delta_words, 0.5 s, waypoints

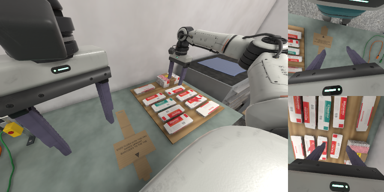R 204 326 561, 0 100 0, -47 0 88, 89. L -122 200 118, -4 100 -4, -65 -6 -76, 89. Base. Camera 1314, 0 64 77, 100 0 0

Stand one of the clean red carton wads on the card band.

R down 64 tipaway 0 close 21 L left 6 down 14 near 19 tipnear 6 ccw 25 tipleft 3 close 59 B500500500
